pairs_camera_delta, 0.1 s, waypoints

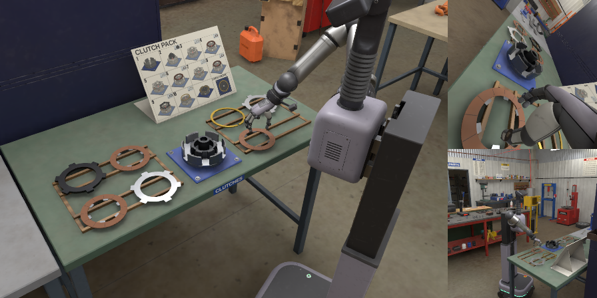R 130 -81 1492, -2 78 62, -98 10 -16, 52, tips 13 7 105, 20 71 106, 5 72 105, -8 34 55. Base. Camera 928, 2 -78 -62

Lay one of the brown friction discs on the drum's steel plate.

position x=+0 y=+12 z=+9 rotation rx=+0.0 ry=+0.0 rz=+0.0 grip=+1 thumb thumb_x=+0 thumb_y=+0 thumb_z=+0 index index_x=+0 index_y=+0 index_z=+0 middle middle_x=+0 middle_y=+1 middle_z=+0 ring ring_x=+0 ring_y=+0 ring_z=+0 | base forward=+0 left=+0 turn_left=+0.0
